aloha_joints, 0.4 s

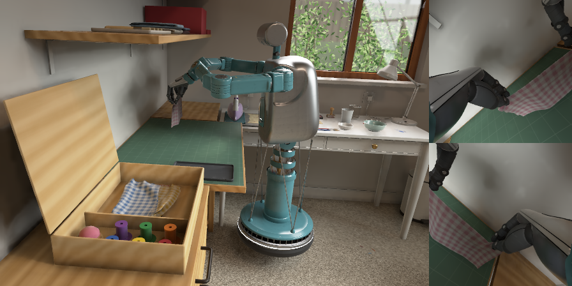R joints 103 28 -89 98 49 -77 74, 625 -93 180, 15 0 -99, 99 0 15, 0, tips 14 37 125, 25 47 125, 9 50 126. L joints 95 27 -78 97 44 -82 69, 625 92 177, 15 0 -99, -99 0 -15, 0, tips 16 -39 125, 25 -51 126, 8 -52 127. Torso joints 236. Base. Camera 315 1774 532, 5 -95 -32, -100 -6 4
[1.659, 0.478, -1.370, 1.699, 0.762, -1.430, 1.196, 0.00, 0.016, -0.039, 0.125, 0.025, -0.051, 0.126, 0.008, -0.052, 0.127, 1.797, 0.495, -1.545, 1.702, 0.851, -1.341, 1.286, 0.00, 0.014, 0.037, 0.125, 0.025, 0.047, 0.125, 0.009, 0.050, 0.126, 0.236, 0.000, 0.000, 0.000]

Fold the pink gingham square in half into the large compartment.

[1.689, 0.520, -1.338, 1.873, 0.768, -1.547, 1.267, 0.00, 0.017, -0.059, 0.118, 0.021, -0.040, 0.122, 0.006, -0.042, 0.121, 1.833, 0.546, -1.514, 1.885, 0.843, -1.449, 1.367, 0.00, 0.017, 0.058, 0.118, 0.021, 0.039, 0.121, 0.006, 0.040, 0.121, 0.236, 0.000, 0.000, 0.000]
